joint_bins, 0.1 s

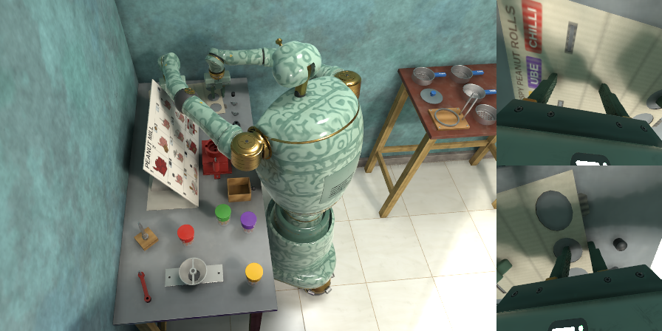R joints 93 2 -81 60 -139 111 -131, 598 2 12, 1 1 -100, -47 -88 -1, 33. L joints 106 8 -113 35 138 -94 23, 690 172 14, 0 0 -100, -48 -88 0, 80. Torso joints 214. Base. Camera -483 738 1259, 44 -38 -81, -64 -77 1

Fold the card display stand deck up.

131 127 128 127 129 130 127 75 128 128 128 128 128 128 128 185 128 128 128 128
